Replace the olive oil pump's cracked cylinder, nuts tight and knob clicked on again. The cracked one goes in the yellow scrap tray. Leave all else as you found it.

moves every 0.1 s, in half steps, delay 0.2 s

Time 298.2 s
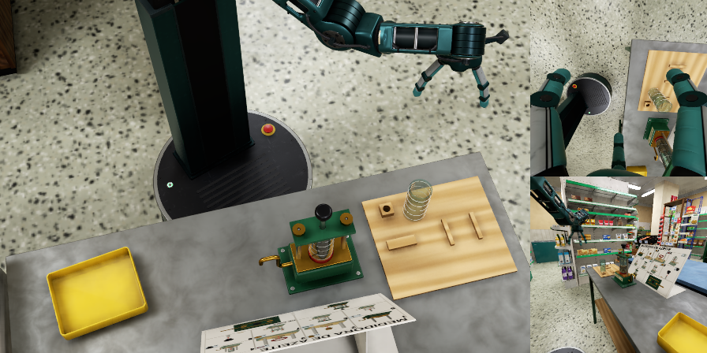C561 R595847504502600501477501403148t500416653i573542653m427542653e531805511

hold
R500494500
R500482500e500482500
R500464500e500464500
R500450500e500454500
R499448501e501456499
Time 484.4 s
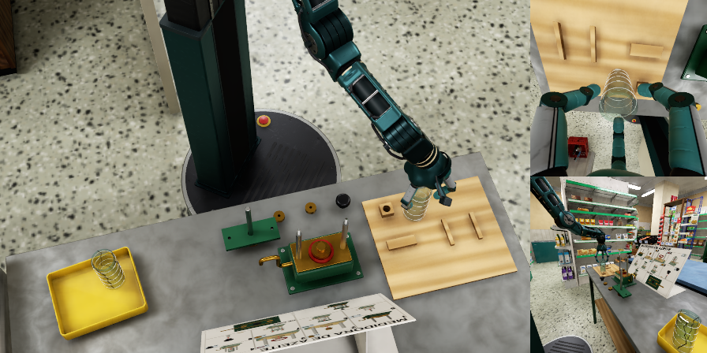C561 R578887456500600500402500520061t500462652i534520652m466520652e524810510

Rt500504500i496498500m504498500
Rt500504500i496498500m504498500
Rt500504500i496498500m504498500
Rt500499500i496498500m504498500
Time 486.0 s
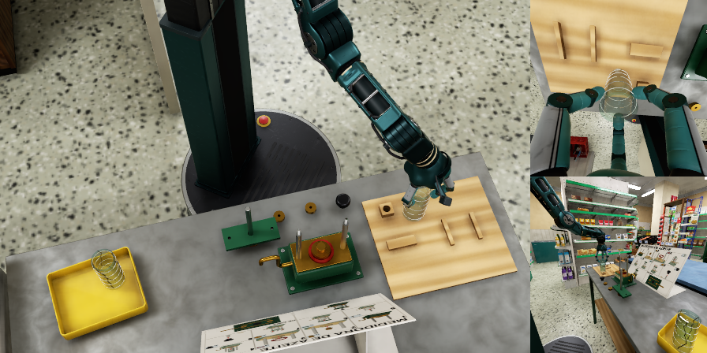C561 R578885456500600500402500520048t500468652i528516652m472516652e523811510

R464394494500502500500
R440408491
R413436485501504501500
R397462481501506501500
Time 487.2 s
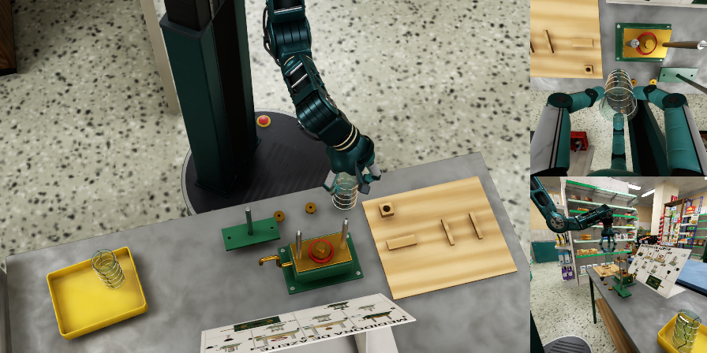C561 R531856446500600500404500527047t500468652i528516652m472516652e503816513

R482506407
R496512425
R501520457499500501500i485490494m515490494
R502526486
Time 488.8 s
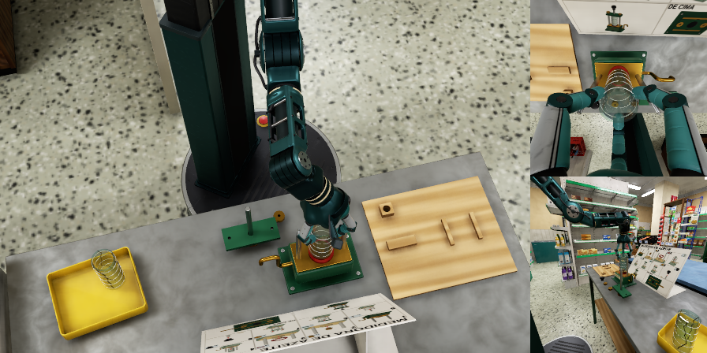C561 R521867423500600500404500528047t500468652i528516652m472516652e500805494

Ri486490494m514490494
Ri486490494m514490494
R501504501i486490494m514490494
R501508501i486490494m514490494
R501510501i486490494m514490494
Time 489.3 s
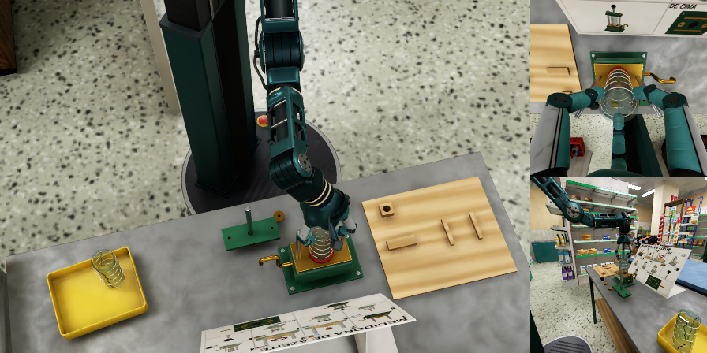C561 R521868423500600500404500528047t500468652i528516652m472516652e500805494

R499510501i486490494m514490494
R499506501i486490494m514489494
R500502503i486490494m514489494
Rt500513496i486490494m514489494
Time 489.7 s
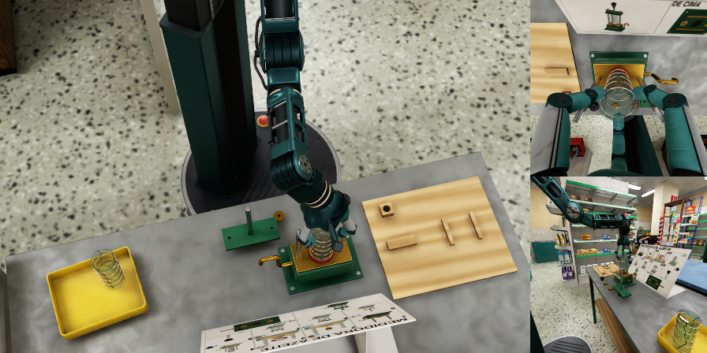C561 R521870423500600500404500528047t500468652i528516652m472516652e500805494

Ri486490494m514489494
R500502500i486490494m514489494
Ri486490494m514489494
Ri486490494m514489494
R500498500i486489494m514489494
Ri486489494m514489494
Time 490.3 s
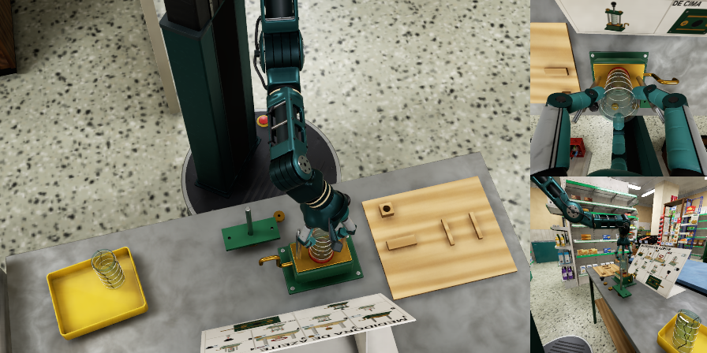C561 R521870423500600500404500528047t500468652i528516652m472516652e500805494

Ri486489494m514489494
Ri486489494m514489494
R500500500t500508498i491493497m509493497
Rt500501500i498499500m502499500
Rt500499500i501500500m499500500
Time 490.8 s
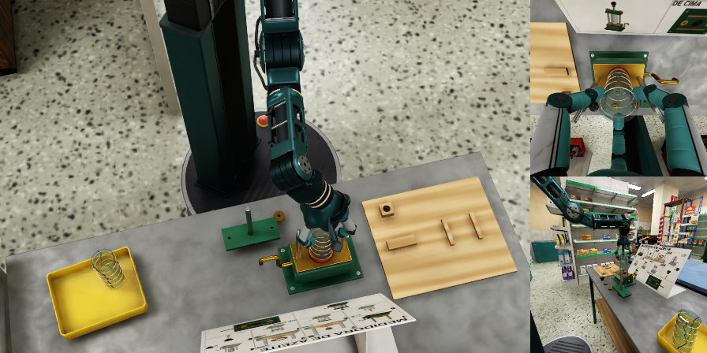C561 R521870423500600500404500528047t500468652i527516652m472516652e500805494

Rt500499500i501501500m499501500
Rt500498500i502501500m498501500
Rt500498500i502501500m498501500
Rt500493500i507504500m493504500
Rt500488500i511506500m489506500
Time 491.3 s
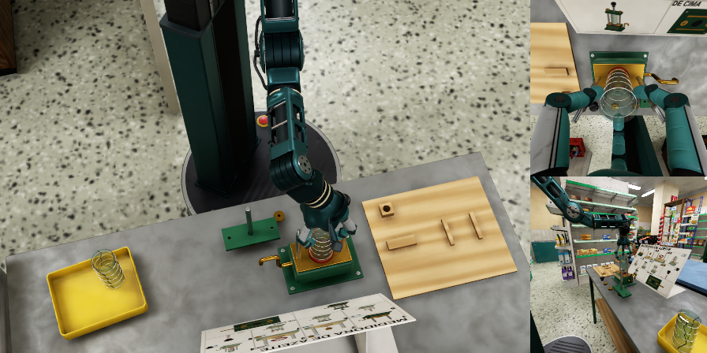C561 R521870423500600500404500528053t500465652i530517652m470517652e500805494

Rt500489500
hold
Ri503502500
hold
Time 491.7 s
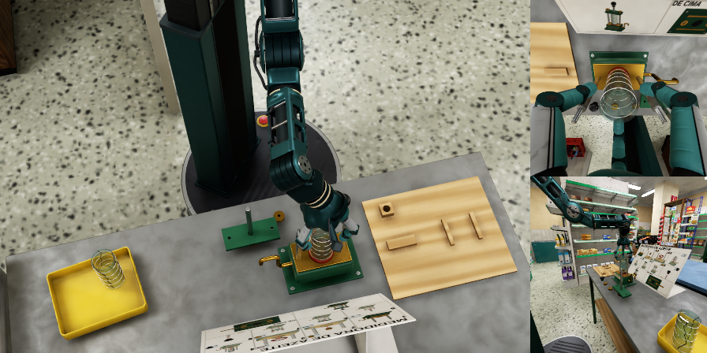C561 R521870423500600500404500528075t500454652i539523652m460523652e500805494

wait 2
R501474501
R500442500
R497412500500502500500
R487400505500506500500t500503500i498499500m502499500
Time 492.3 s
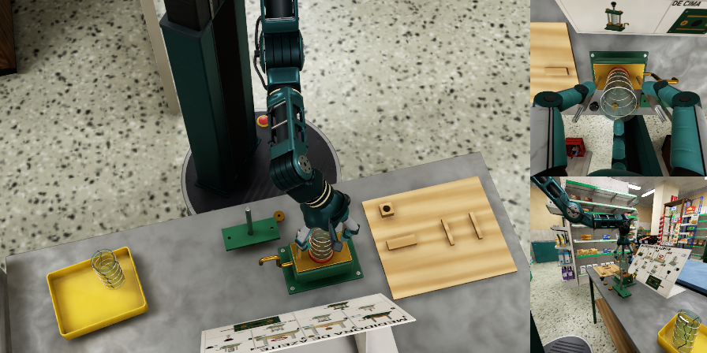C561 R521867423500600500404500528078t500453652i541524652m459524652e500806494

R457420517500516500500i497498500m503498500
R425452531501528501500t500507499i492495499m508495499
R402480540503536500500t500504500i497498500m503498500
R397494541500540500500t500505500i496498500m504498500
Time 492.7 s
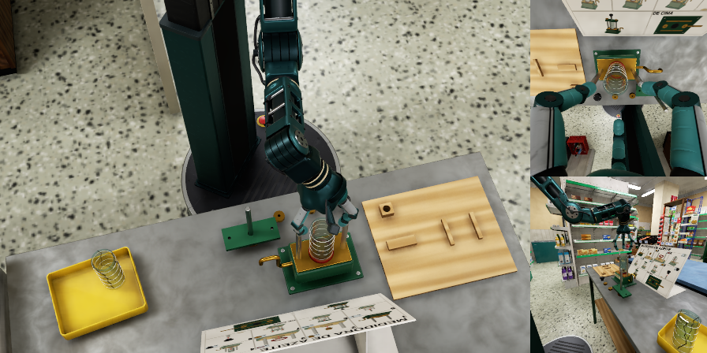C561 R515849426500600499407500536074t500455652i539523652m461523652e496808497

R395508542500540500500t500504501i497498501m503498501
R401520542501540501500t500504500i494496500m506496500
R412544536501534501500t500505500i496498500m504498500
R427566528501528501500t500505500i496497500m504497500
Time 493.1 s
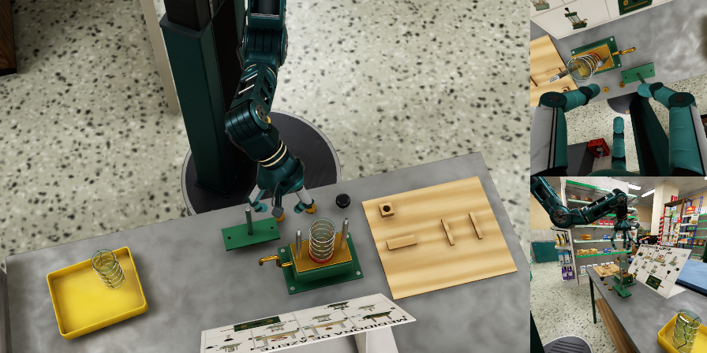C561 R496848433500600499418501557063t500460652i535520652m465520652e491812505

R453576519501518501500t500505500i496498500m504498500
R476574511500510500500t500501500i498499500m502499500
R490558505499504501500t500505499i493496498m507496498
R497540500t500502500i498499500m502499500
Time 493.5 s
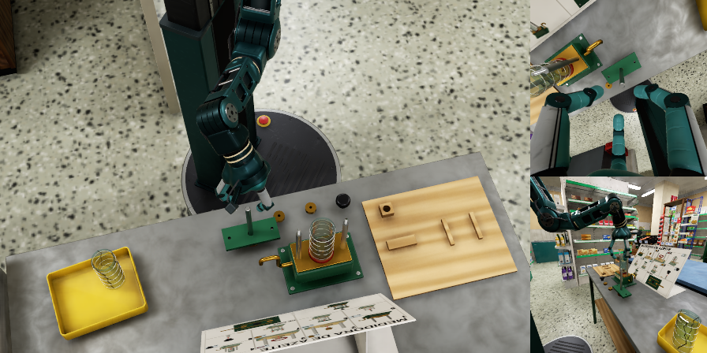C561 R480862439500600501432500574050t500467652i529517652m471517652e487817515

R500520500t500504499i495497499m505497499
R501508501t500499500i501501501m499501501
hold
Rt500499501
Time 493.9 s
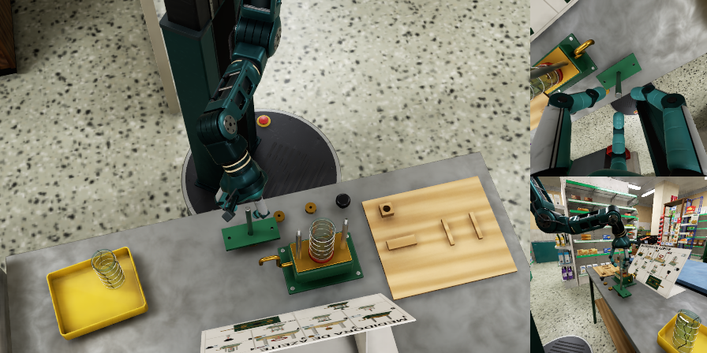C561 R480869440500600500433500574043t500470652i526515652m475515652e487817515

R500502500
R500518500
R501536501
R501546501
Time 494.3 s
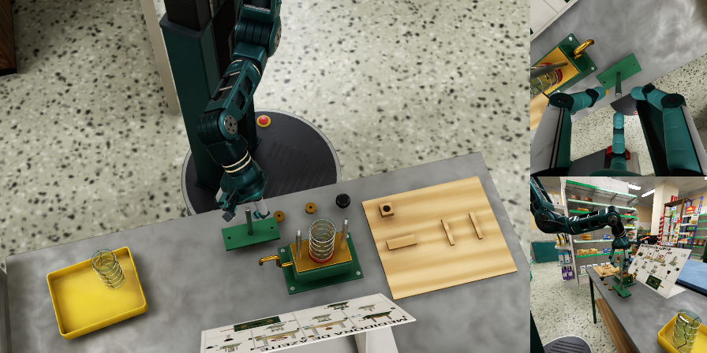C561 R480871440500600500433500574045t500469653i526515652m474515652e487817516

R501546501
R499540501
R499530501
R499516501
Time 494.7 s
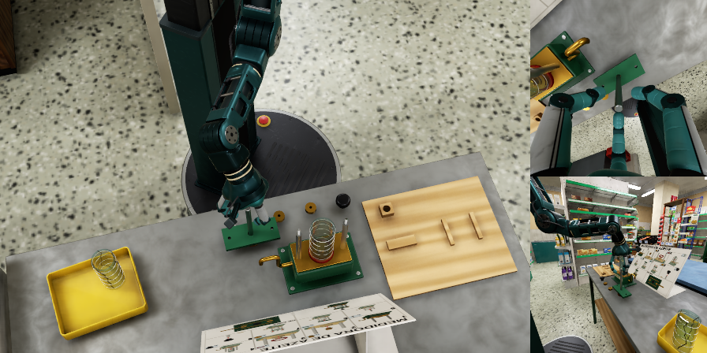C561 R480879440500600500433500574045t500469653i526515652m474515652e487817516

R500506500
hold
Rt500503500i498499500m502499500
Rt500506500i496498500m504498500
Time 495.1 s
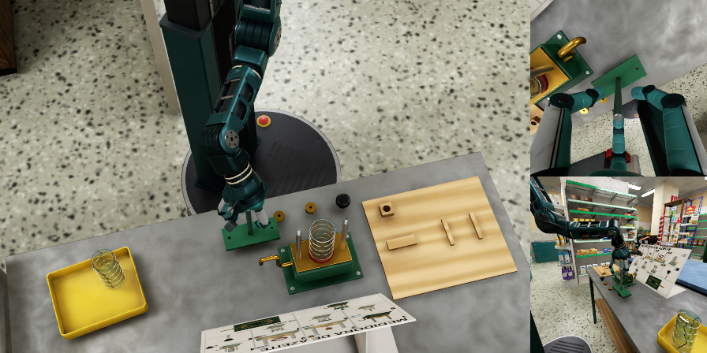C561 R480883440500600500433500574045t500469653i526515652m474515652e487817516

hold
Rt500506500i496498500m504498500
Rt500505500i496498500m504498500
Rt500505500i496498500m504498500
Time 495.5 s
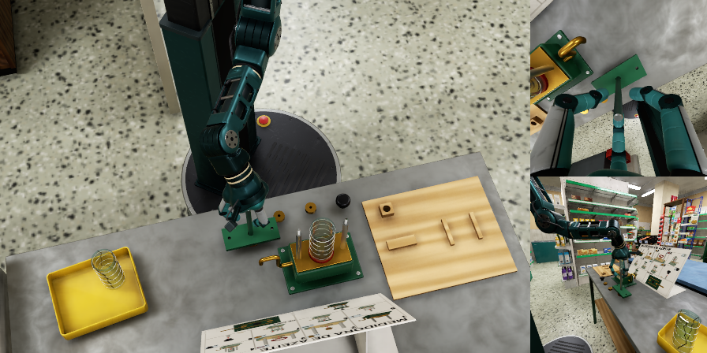C561 R480883440500600500433500574036t500475653i523513652m477513652e487817516

Rt500505500i496498500m504498500
Rt500505500i496498500m504498500
Rt500505500i496498500m504498500
Rt500505500i496498500m504498500
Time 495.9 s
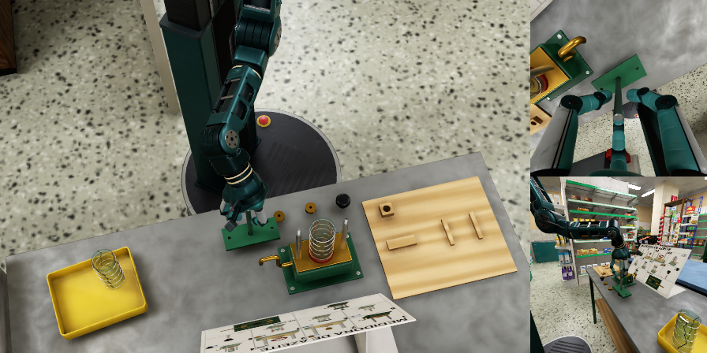C561 R480883440500600500433500574026t500481653i519511652m481511652e487817516

Rt500505500i496498500m504497500
Rt500505500i496497500m504497500
Rt500501500i496497500m504497500
Ri495497500m505497500
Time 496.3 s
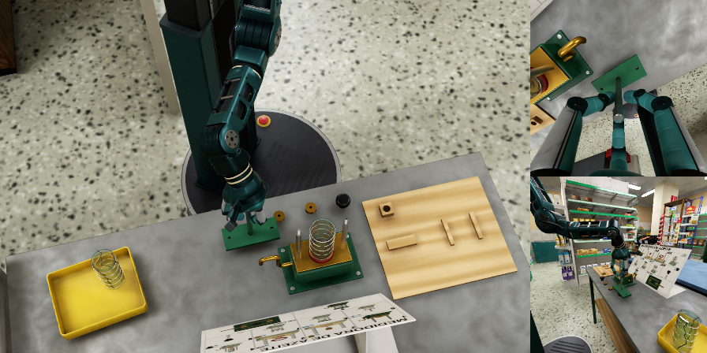C561 R480883440500600500433500574014t500487653i514508653m486508653e487817516

Ri495497500m505497500
Ri500500499m505497500
Rt500508497i493496496m507496496
Rt500517491i481489487m518490487
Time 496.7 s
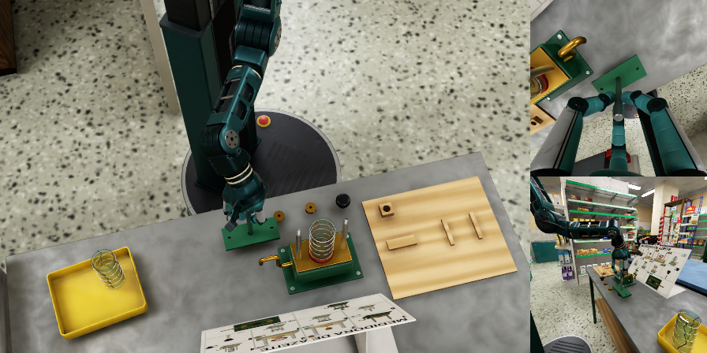C561 R480883440500600500433500574009t500486653i512507653m490506654e487817516

Rt500520488i477486483m521488483
Rt500519489i478487484
Ri478487485m520488485
Ri478487485
Ri478486484
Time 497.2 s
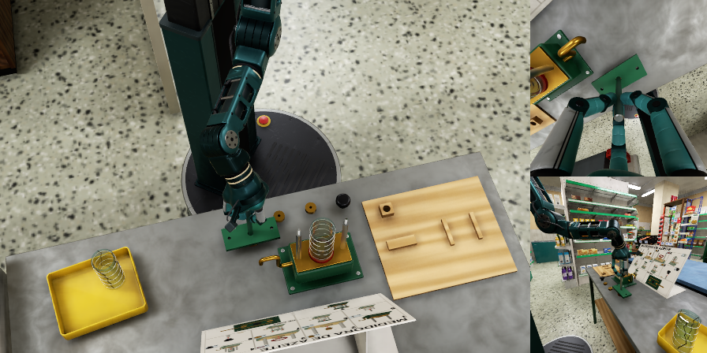C561 R480883440500600500433500574006t500489652i510506652m492505652e487817516

Rt500519489i477486484m521488484
Rt500520489i477486483m522487484
Rt500520488i476485482m522487483
Rt500521488i476485482m523487483
R500496500t500521487i475485481m523486482
Ri475484481
Rt500522487i474484480m524486481
Rt500522486i474483479m525485480
R500496500t500523486i473483479
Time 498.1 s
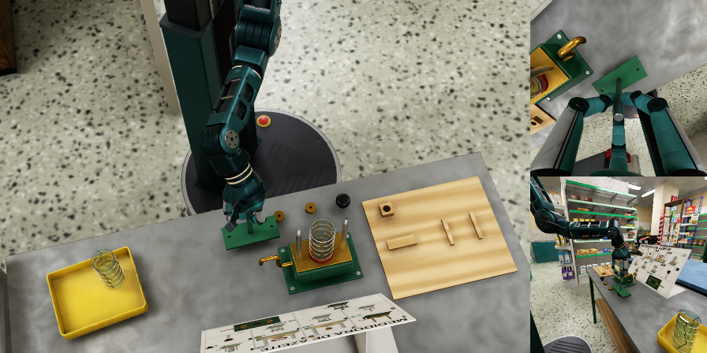C561 R480883440500600500433500574006t500489652i510506652m492505652e487817516

Ri473483478m526485479
R500482500t500524485i472482478
R500458500i472482477m527484478
R500430500t500525484i471482476m527484477
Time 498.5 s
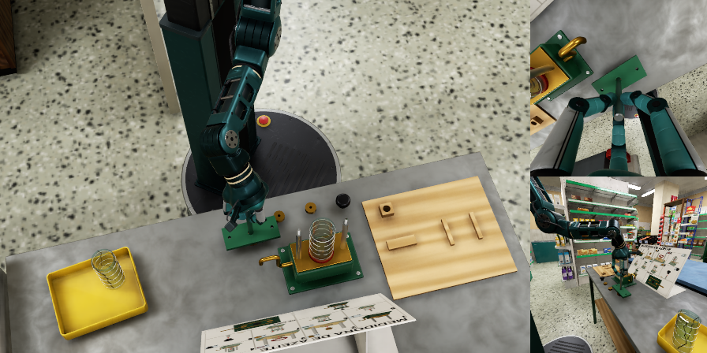C561 R480882440500600500433500574005t500489652i510506652m492505652e487817516

R500404500i471482476m527484477
R500390500i471482476m527484477
R500386500i471481476
R500386500i471481476
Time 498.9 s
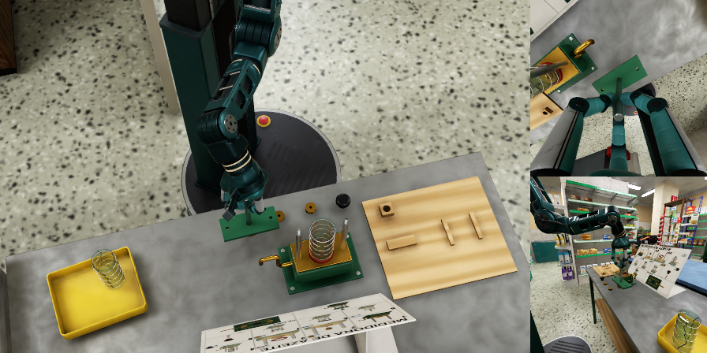C561 R480864440500600499433500574005t500489652i510506652m492505651e487817515

R501386499i472481476
R510388495i472481476
R521390492i472481476m527484478
R539400484i472481477
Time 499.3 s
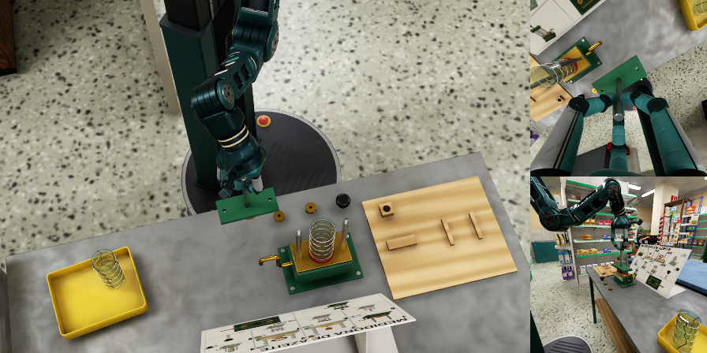C561 R480843440500600499433500574005t500489652i510506652m492505651e486815511

R560414477i472481476
R578438469i472481476
R593464464i472481476
R602486461i472481476
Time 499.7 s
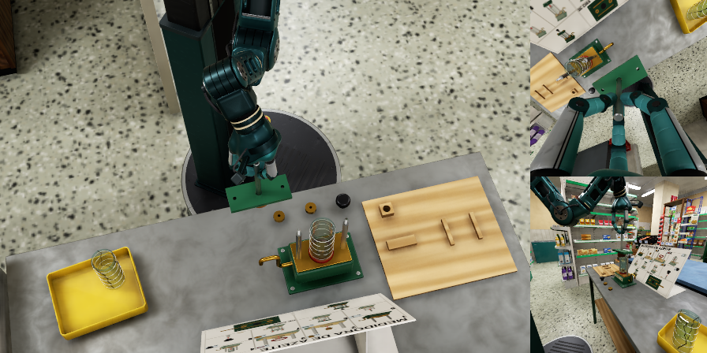C561 R489824436500600500433500574005t500489652i510506652m492505651e487809500

R603494459t501525484i472481476
R595504462t501525484i472481476
R582514467t501525484i472481476
R559526478499502499500t501525484i472480476
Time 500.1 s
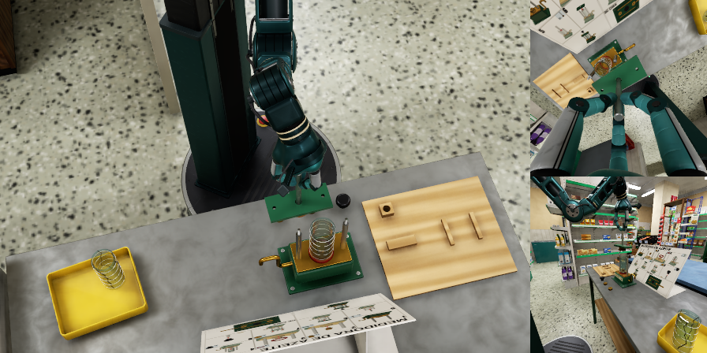C561 R513822427499600501433499574005t500489652i510506652m492505651e499804492

R528536490t501525484i472480476
R506540500t501525484i472480476
R497532503t501525484i472480476m526484478
R497518500t501525484i472480476
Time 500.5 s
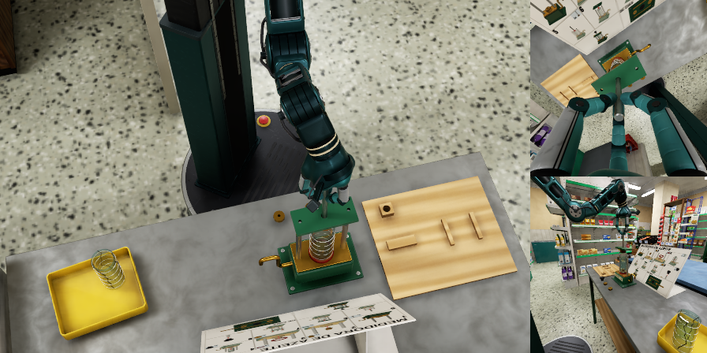C561 R521828424500600501434499575005t500489652i510506652m492505651e503804492

Rt501525484i472480476
R500500500t501525484i472480476
Rt501525484i472480476m526484478
Rt501525484i472480476m526484478
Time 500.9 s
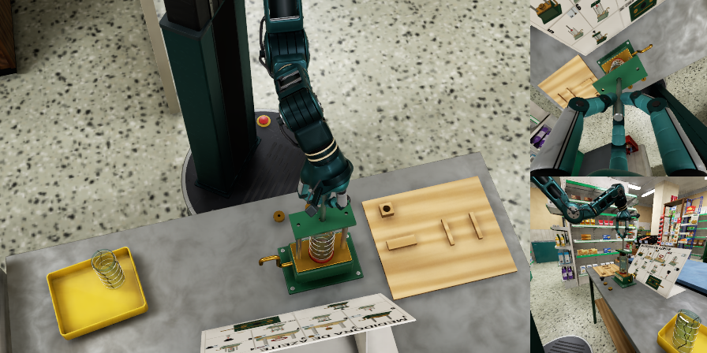C561 R521832424500600500434500575005t500489652i510506652m492505651e502806495

Rt501525484i472480476m526484478
Rt501525483i472480476m526484478
Rt501525483i472480476m526484478
R500498503t501525484i472480476
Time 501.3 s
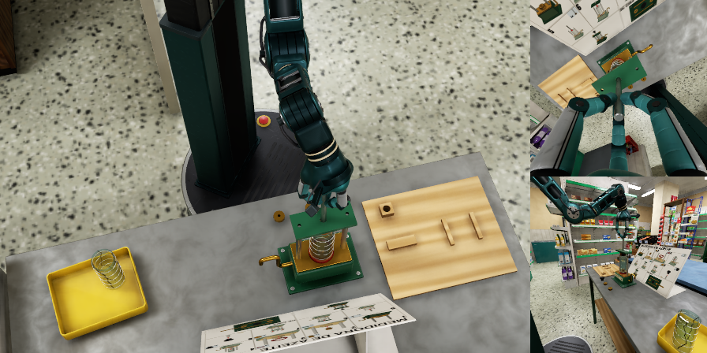C561 R521832424500600500434500575005t500489652i510506652m492505651e502806495

Rt501525484i472479476
Rt501525484i472479476
Rt501525484i472479476
Rt501525484i472479476m526484479
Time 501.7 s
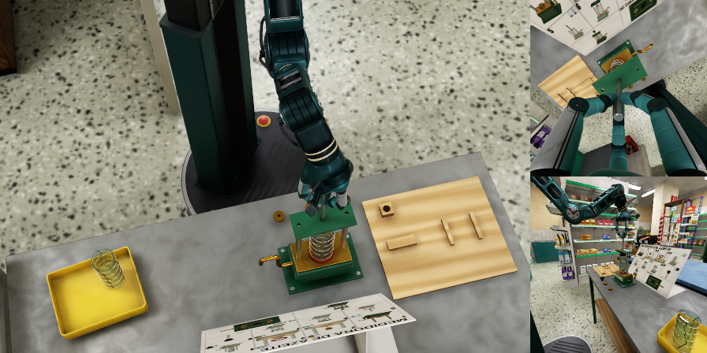C561 R521832424500600500434500575005t500489652i510506652m492505651e502806495

R500500500499500501500t501525484i472479476
R500506500497502500500t501525484i472479476
R500510500497502500500t501525484i472479476
R499510501496502502500t501525484i472479476
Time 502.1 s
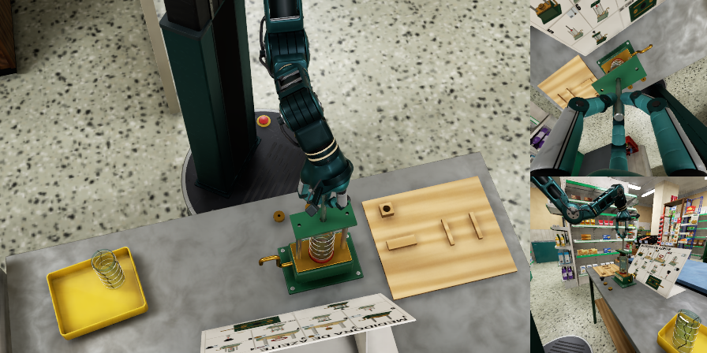C561 R521833424500600499434500575005t500489652i510506652m492505651e503806496

R500508503t501525484i472479476
R500508503t501525484i472479476
R500508500t501525484i472479476m526485479
R500506500t501525484i472479476
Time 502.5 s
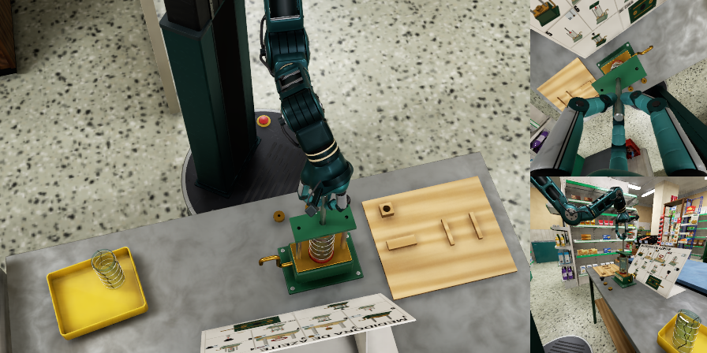C561 R521835424499600497435501576005t500489652i510506652m492505651e503808497

Rt501525484i472479476
Rt501525484i472479475
Rt501525484i472479475
R500498500t501525484i472479475
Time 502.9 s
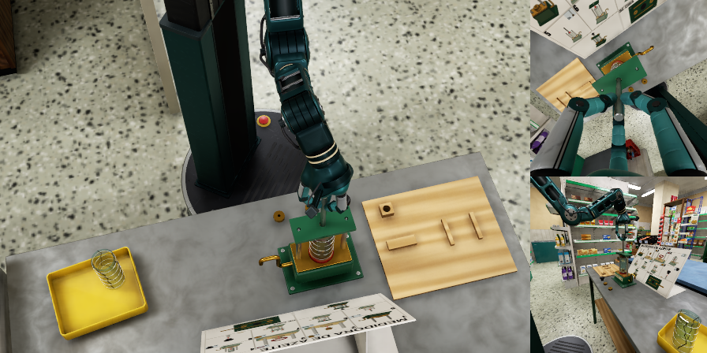C561 R521836424499600497435501576005t500489652i510506652m492505651e503808498

R500510500t501525484i472479476
R501524501t501525484i472479476m525485480
R500540503t501525484i472479476m525485480
R501550501t501525484i472479475m525485480
R500558500t501525484i472479475m525485480
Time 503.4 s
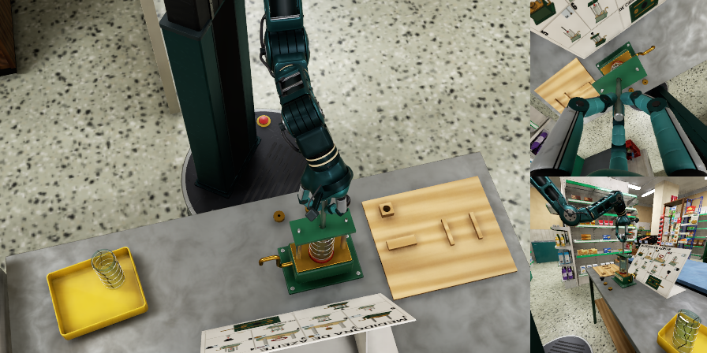C561 R521840424499600497435501576005t500489652i510506652m492505651e503808499

R499560501t501525484i472478475m525485480
R499550501t501525484i472478475m525485480
R500536500t501525484i472478475m525485480
R501524501t501525484i472478475
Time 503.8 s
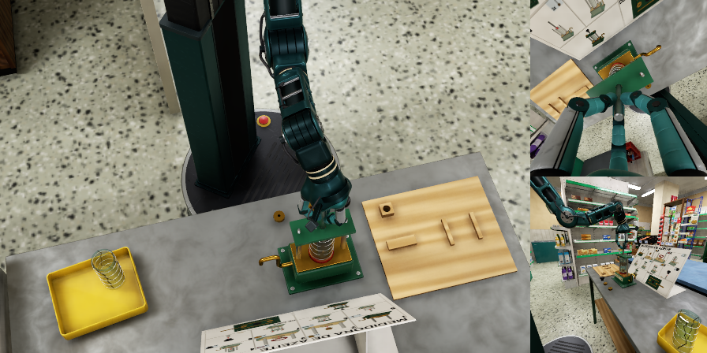C561 R521853424499600498435501576005t500489652i510506652m492505651e502811502

R500518503t501520488i476483482m521488485
Rt500508496i490492494m508495495
R500502500t500499500i501500500m499500500
Rt500499500
